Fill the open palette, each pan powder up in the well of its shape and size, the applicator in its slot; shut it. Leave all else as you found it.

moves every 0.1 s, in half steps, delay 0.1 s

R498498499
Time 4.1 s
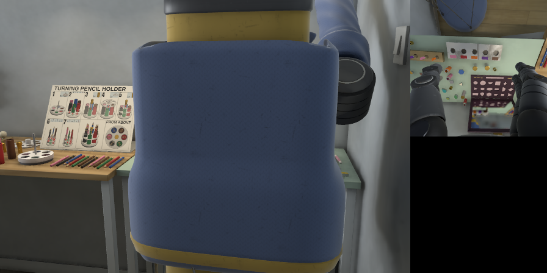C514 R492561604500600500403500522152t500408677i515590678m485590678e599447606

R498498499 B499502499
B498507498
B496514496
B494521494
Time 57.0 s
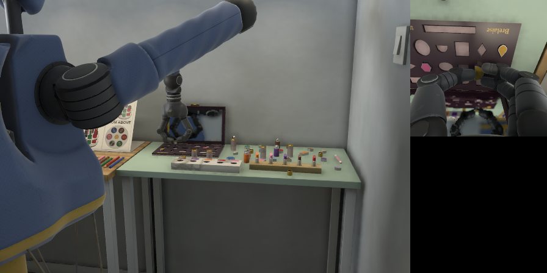C514 R462608665501600503402501521009t500483658i515515660m485515660e521481580

R496506500
hold
hold
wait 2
R498498499
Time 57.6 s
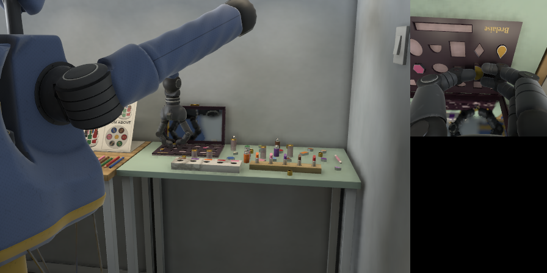C514 R462609666501600504402500521009t500483658i515515660m485515660e521482580

R500498500
hold
R498498499
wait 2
R499502502500498500500
R500506504500496500500
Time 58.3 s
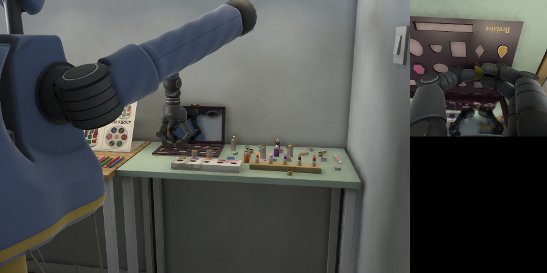C514 R462610666501600504402500521009t500483658i515515660m485515660e522482580

R499508502
R497506501
R498504499
R498504499
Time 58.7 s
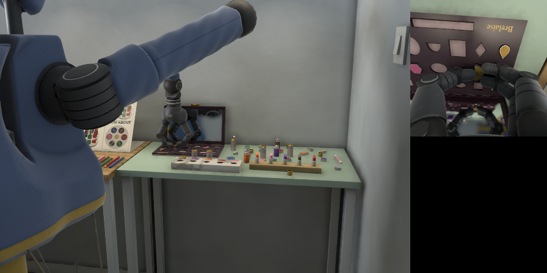C514 R462612666501600504402500519009t500483658i515515660m485515660e522484581

R498506499
R498508499
hold
R499506502
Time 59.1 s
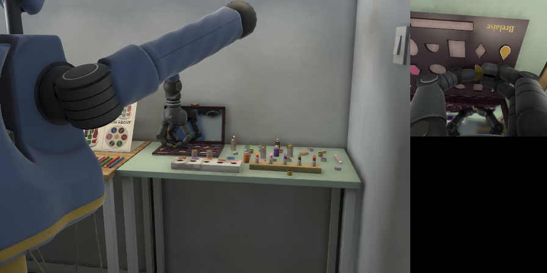C514 R462613666501600504402500520009t500483658i515515660m485515660e522484581

hold
hold
R498498499
hold
hold
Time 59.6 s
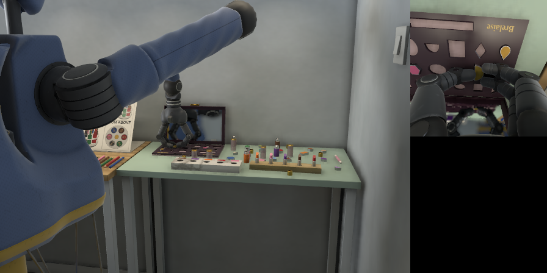C514 R462613666501600504402500520009t500483658i515515660m485515660e522484581

hold
Rt500502500
Rt500501500i500499500m500499500
Rt500500499i500501500m500501500
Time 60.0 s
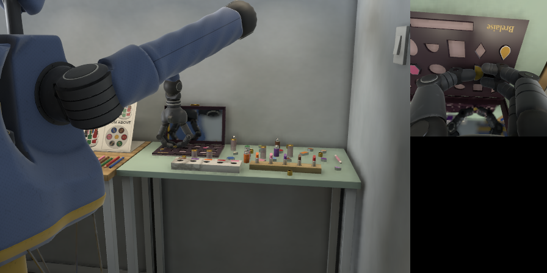C514 R462613666501600504402500520009t500483658i515514660m485514660e522484581

Rt500498499i500502500m500502500
Rt500497500i500504500m500504500
R497498501m500503500
Rt500499500
